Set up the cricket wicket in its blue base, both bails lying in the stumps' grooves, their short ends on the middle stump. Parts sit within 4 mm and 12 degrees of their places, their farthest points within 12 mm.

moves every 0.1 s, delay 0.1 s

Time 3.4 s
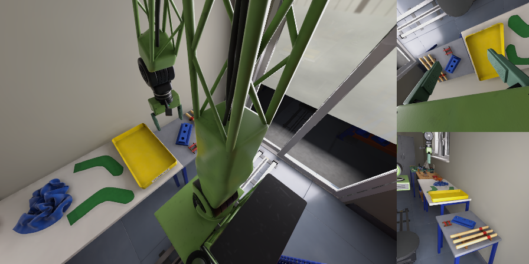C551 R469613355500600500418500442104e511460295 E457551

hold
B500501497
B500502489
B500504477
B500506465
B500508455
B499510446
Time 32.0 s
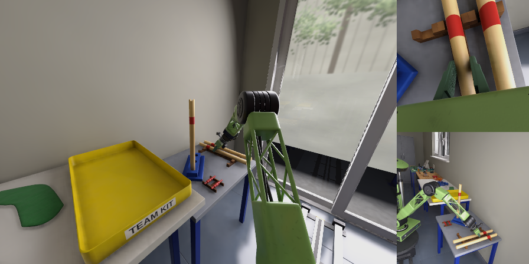C519 R535629500460582540571500570029e556519375 E500519

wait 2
R500493500
R500485500
R499472499501499500500
R497463497502499502500
R493454491504498506500
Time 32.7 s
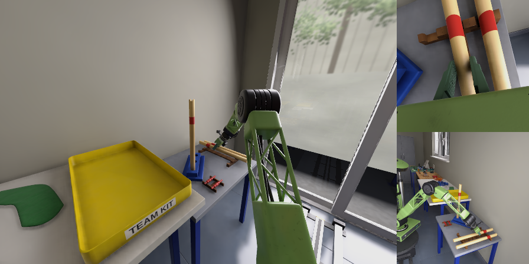C519 R535623500459582541571500571029e556516372 E500519

R488451486506497510500
R484452483507496513500
R482455480508496515500
R482456479509495516500
R482457479509495516500
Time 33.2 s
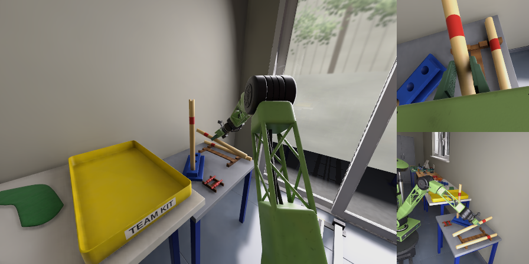C519 R527596491440564548566506575029e557503356 E500519

R482459480509495515500
R482459479509495515500
R482460479509495516500
R482462479509496516500
R483464479509496515500
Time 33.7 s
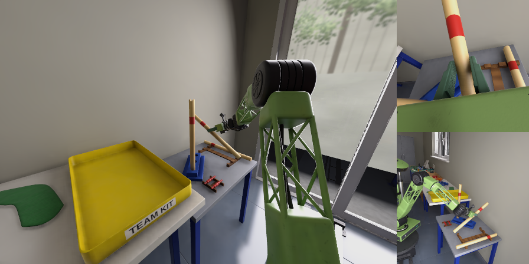C519 R517574480421535551557510582029e558497345 E500519

R483465479509495515500
R483467479509495515500
R482469479509495515500
R483471478509495515500
R484473478509495516500
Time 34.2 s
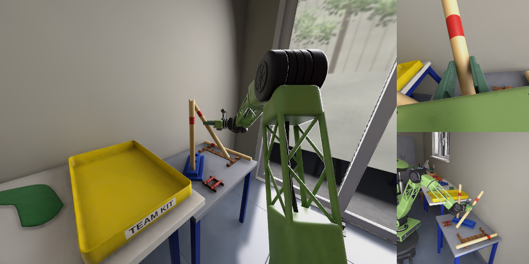C519 R509557470412506548548510587029e556494341 E500519

R484475479509495516500
R483479479509495515500
R483482478509495515500
R484484478509495515500
R484487478509495515500
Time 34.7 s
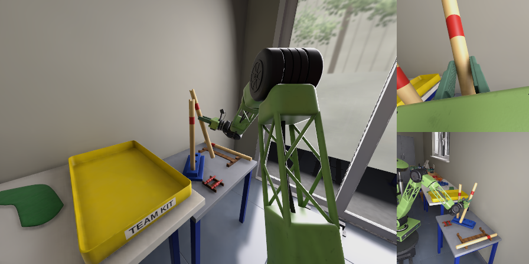C519 R499544457412470537537506593029e551494341 E500519

R484490479509495515500
R486498481508496514500
R488506484507496512500
R493512490505497507500
R496513496
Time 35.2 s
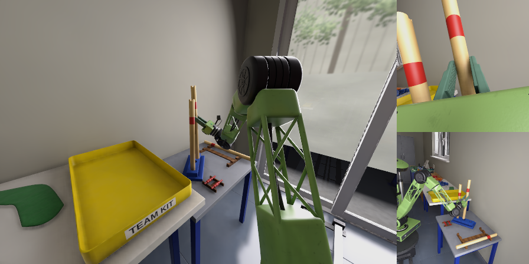C519 R492542446421444525529501596029e545498348 E500519

R499509499
R500503500500500500500
hold
R500499500
R500500500
R500504500500500501500
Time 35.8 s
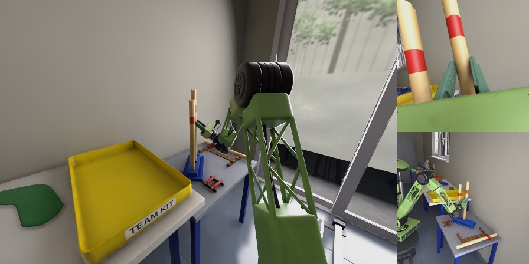C519 R491545446421443524529500596029e545499350 E500519

R500509500
R499513500
R500515500
R500518501
R500521501
